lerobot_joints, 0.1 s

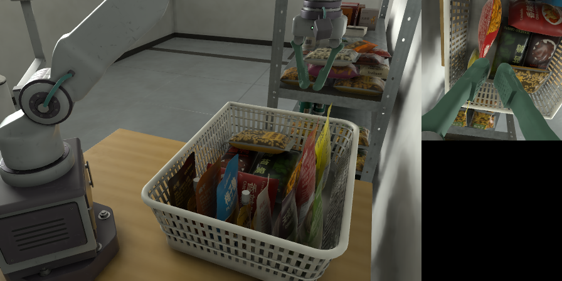R joints 10 45 47 -1 87 -50, 519 -89 340, 1 -1 -100, -65 76 -1, 8. Camera 113 -592 560, 31 81 -49, 93 -36 -1
{"j1.pos": 9.5, "j2.pos": 45.5, "j3.pos": 47.1, "j4.pos": -0.6, "j5.pos": 86.8, "j6.pos": -50.2, "grip.pos": 8}

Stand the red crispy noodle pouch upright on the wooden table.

{"j1.pos": 10.2, "j2.pos": 47.7, "j3.pos": 51.0, "j4.pos": -0.4, "j5.pos": 80.8, "j6.pos": -51.9, "grip.pos": 41}
